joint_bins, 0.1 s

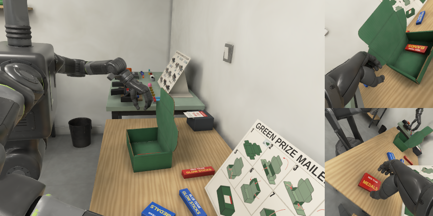R joints 53 93 -74 76 133 -83 -118, 274 -555 855, 0 0 -100, -1 100 0, 71, tips 15 4 124, 21 90 125, 4 90 125, -13 90 122, -27 91 109. L joints 52 65 -52 128 60 -58 25, 429 189 942, 12 -8 -99, -81 57 -15, 22, tips 15 -29 124, 21 -65 125, 4 -65 125, -12 -65 121, -28 -67 109. Torso joints 282. Base. Camera 175 -806 1325, 32 88 -35, 94 -32 4

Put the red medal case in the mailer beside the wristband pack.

124 124 124 124 130 133 122 187 128 128 128 128 128 128 128 128 128 128 128 128 128 128 128 128 128 128 128 128 128 128 58 128 128 128 128 128 128 128 128 128 128 128 128 128 128 128 128 128 128 128
